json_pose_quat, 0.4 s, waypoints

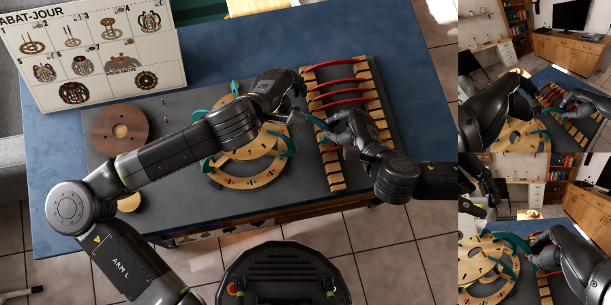R 449 -26 236, 23 52 -82, 96 -27 9, 0, tips 15 38 124, 24 53 126, 6 53 125, -10 42 56, -22 41 51. L 473 59 344, 2 -51 -86, -98 18 -12, 20, tips 15 -29 124, 23 -64 126, 6 -64 126, -10 -40 66, -22 -39 59. Base. Camera 138 190 1165, 27 1 -96, 0 -100 -1
{"right": {"position": [0.449, -0.026, 0.236], "rotation": [0.141, -0.753, -0.587, -0.262], "gripper": 0.000, "thumb": [0.015, 0.038, 0.124], "index": [0.024, 0.053, 0.126], "middle": [0.006, 0.053, 0.125], "ring": [-0.010, 0.042, 0.056], "little": [-0.022, 0.041, 0.051]}, "left": {"position": [0.473, 0.059, 0.344], "rotation": [0.161, 0.606, -0.750, 0.213], "gripper": 0.020, "thumb": [0.015, -0.029, 0.124], "index": [0.023, -0.064, 0.126], "middle": [0.006, -0.064, 0.126], "ring": [-0.010, -0.040, 0.066], "little": [-0.022, -0.039, 0.059]}, "base": [0.000, 0.000, 0.000]}

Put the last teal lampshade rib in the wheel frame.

{"right": {"position": [0.453, -0.014, 0.243], "rotation": [0.172, -0.755, -0.560, -0.294], "thumb": [0.017, 0.057, 0.117], "index": [0.021, 0.043, 0.122], "middle": [0.005, 0.046, 0.121], "ring": [-0.011, 0.042, 0.056], "little": [-0.021, 0.040, 0.052]}, "left": {"position": [0.469, 0.046, 0.320], "index": [0.024, -0.064, 0.126], "little": [-0.021, -0.039, 0.059]}}
